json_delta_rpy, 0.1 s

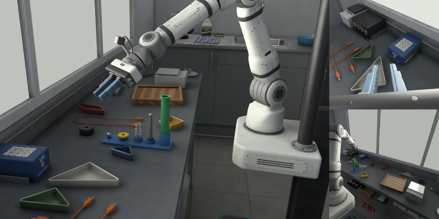R 560 466 237, 52 64 -57, 80 -60 5, 21. Base. Camera 151 1356 546, 22 -91 -34, -97 -24 2

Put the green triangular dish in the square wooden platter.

{"arm": {"position": {"x": 5.8, "y": 21.5, "z": -7.4}, "rotation": {"roll": 0.1, "pitch": 0.1, "yaw": -0.2}}}
